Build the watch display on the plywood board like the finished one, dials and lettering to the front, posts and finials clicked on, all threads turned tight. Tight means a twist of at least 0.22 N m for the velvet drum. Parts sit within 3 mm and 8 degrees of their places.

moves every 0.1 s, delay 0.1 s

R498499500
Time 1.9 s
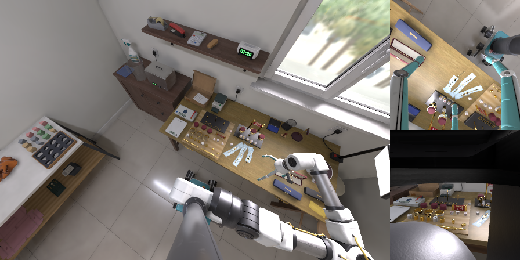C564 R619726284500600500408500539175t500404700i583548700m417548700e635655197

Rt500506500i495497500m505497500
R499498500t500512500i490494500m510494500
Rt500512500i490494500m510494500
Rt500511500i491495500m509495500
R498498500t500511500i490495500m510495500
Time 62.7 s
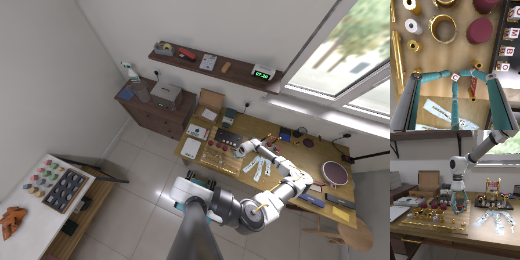C564 R591804326500600500575500567030t500479700i518511700m481511700e630681264

hold
Rt500506500i495497500m505497500
hold
Rt500506500m505497500
Rt500506500i495497500m505497500
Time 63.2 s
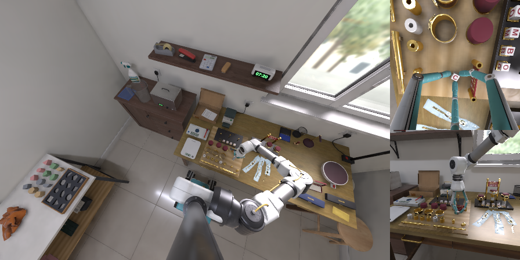C564 R591804326500600500575500567022t500483700i515509700m485509700e630681264

Rt500506500i499500500m501500500
Rt500502499i498499499m503499499
Rt500505498i492495497m508496497
Rt500507496i486492494m514492494
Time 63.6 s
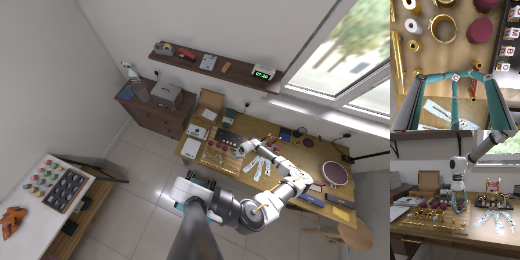C564 R591804326500600500575500567018t500488700i514508700m486508700e630681264

Rt500509497i485492495m514492495
Rt500508497i486494495m514493495
hold
Rm514494495
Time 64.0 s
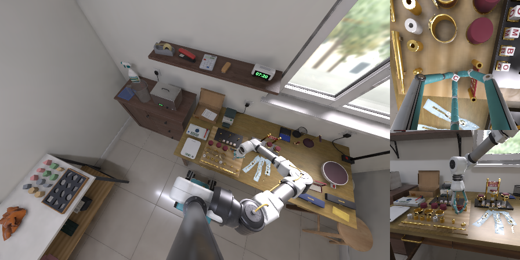C564 R591804326500600500575500567014t500489699i513507699m487507699e630681264

Ri486494495
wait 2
R498493500
R497486502500501500500
R493473508501504500500
R486464516502508501500
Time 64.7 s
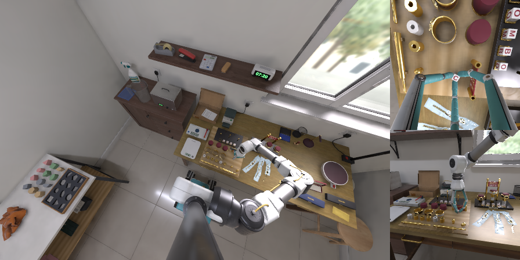C564 R591802326500600500575500566014t500489699i513507699m487507699e630680264

R478461528504518502500
R469466537505527503500t500507498i485495495m515495495
R463477545506537504500e488501525
R459488550507544506500
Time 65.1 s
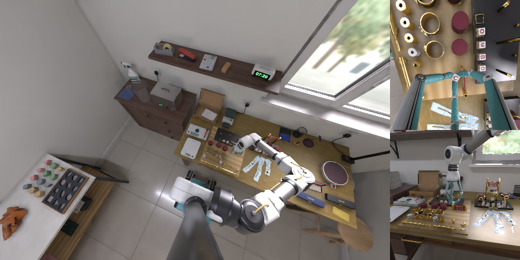C564 R583790336498600505588499548014t500489699i513507699m487507699e630677267

R458495552508548507500
R458499552508548509500
R458504552508545509500
R460510550507539509500
